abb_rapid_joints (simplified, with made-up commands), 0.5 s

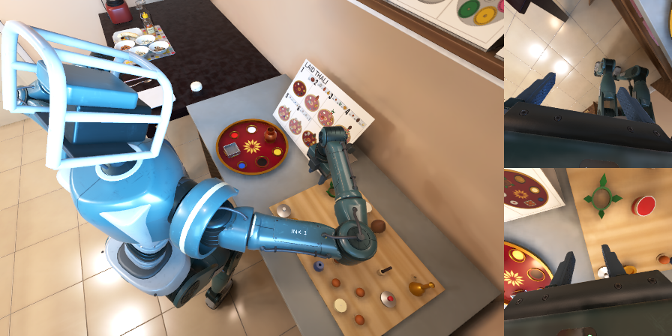R joints 80 70 -78 104 88 -93 65, 435 -363 123, 0 1 -100, -53 -85 -1, 48. L joints 110 91 -80 140 -67 109 -128, 247 329 238, 0 0 -100, 0 -100 0, 110. Torso joints 337. Base. Camera -77 -417 848, 48 31 -82, 53 -85 -1
T_ROB_R: MoveAbsJ [80.1,70.0,-78.1,103.9,87.6,-92.9,65.3], v10, fine, tool0;
T_ROB_R: g_MoveTo 48.4;
T_ROB_L: MoveAbsJ [109.8,91.3,-79.9,139.6,-66.6,109.2,-127.7], v10, fine, tool0;
T_ROB_L: g_MoveTo 110.0;
Set_torso [337.2];
Set_base [0.0,0.0,0.0];

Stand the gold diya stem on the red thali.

T_ROB_R: MoveAbsJ [76.0,89.4,-76.8,105.0,89.5,-88.7,47.4], v300, fine, tool0;
Set_base [-0.1,-0.1,0.0];
